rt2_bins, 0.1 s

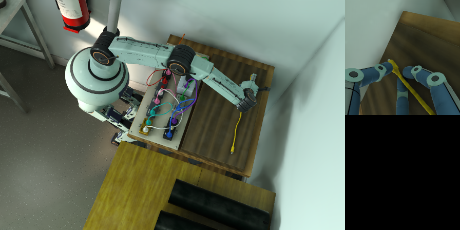R 664 166 851, 9 83 -55, -5 -55 -83, 14, tips 0 -26 146, 8 5 147, -8 5 147. Base. Camera 441 -784 2196, -7 43 -90, 95 31 8

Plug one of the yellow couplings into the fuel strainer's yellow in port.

0 128 128 129 128 128 128 235 128 129 128 128 128 128 128 128 128 128 128 128
